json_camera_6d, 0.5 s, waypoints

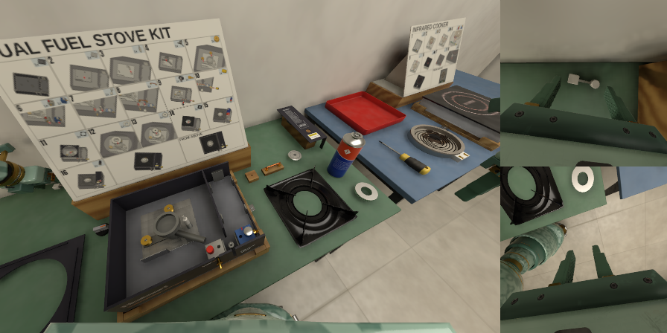R 425 46 337, 1 64 77, 94 -27 22, 32. L -678 60 614, -8 28 96, 98 -15 12, 78. Base. Head 0 50. Camera 544, 0 -64 -76
{"right": {"position": [0.425, 0.046, 0.337], "rotation": [-0.342, -0.720, 0.604, 0.940, -0.266, 0.215], "gripper": 0.032}, "left": {"position": [-0.678, 0.060, 0.614], "rotation": [-0.183, -0.946, 0.266, 0.980, -0.155, 0.125], "gripper": 0.078}, "base": [0.000, 0.000, 0.000], "head": [0.000, 0.870]}

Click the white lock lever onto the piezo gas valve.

{"right": {"position": [0.426, 0.046, 0.337], "rotation": [-0.342, -0.720, 0.604, 0.940, -0.266, 0.215], "gripper": 0.032}, "left": {"position": [-0.680, 0.065, 0.634], "rotation": [-0.156, -0.951, 0.268, 0.985, -0.130, 0.115], "gripper": 0.078}, "base": [0.000, 0.000, 0.000], "head": [0.000, 0.870]}
